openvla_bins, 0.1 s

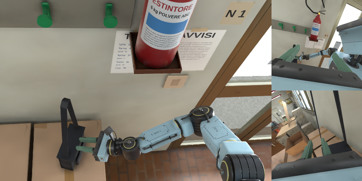R -219 214 1158, -96 -4 26, 20 -74 65, 29. L 49 408 464, 9 -81 58, 99 15 5, 110. Camera 2224, 13 -51 -85

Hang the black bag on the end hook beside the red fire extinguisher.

128 127 128 128 128 128 67 128 128 128 128 128 128 255
